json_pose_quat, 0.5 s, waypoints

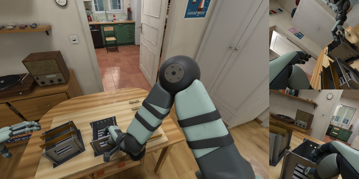R 416 27 139, 23 55 -80, 97 -3 25, 22, tips 13 22 104, 19 57 105, 5 57 105, -8 34 53. L 445 306 233, 19 -37 -91, -42 81 -42, 81, tips 13 22 96, 18 -101 97, 3 -102 98, -10 -102 95. Base. Camera 135 -24 644, 73 -25 -63, -32 -95 0
{"right": {"position": [0.416, 0.027, 0.139], "rotation": [0.116, -0.656, -0.685, -0.294], "gripper": 0.022, "thumb": [0.013, 0.022, 0.104], "index": [0.019, 0.057, 0.105], "middle": [0.005, 0.057, 0.105], "ring": [-0.008, 0.034, 0.053]}, "left": {"position": [0.445, 0.306, 0.233], "rotation": [0.049, -0.230, 0.949, -0.209], "gripper": 0.081, "thumb": [0.013, 0.022, 0.096], "index": [0.018, -0.101, 0.097], "middle": [0.003, -0.102, 0.098], "ring": [-0.010, -0.102, 0.095]}, "base": [0.000, 0.000, 0.000]}

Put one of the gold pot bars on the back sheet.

{"right": {"position": [0.423, -0.022, 0.173], "rotation": [0.110, -0.670, -0.684, -0.266], "ring": [-0.008, 0.034, 0.055]}, "left": {"thumb": [0.013, 0.023, 0.096], "middle": [0.003, -0.102, 0.097], "ring": [-0.011, -0.102, 0.094]}}
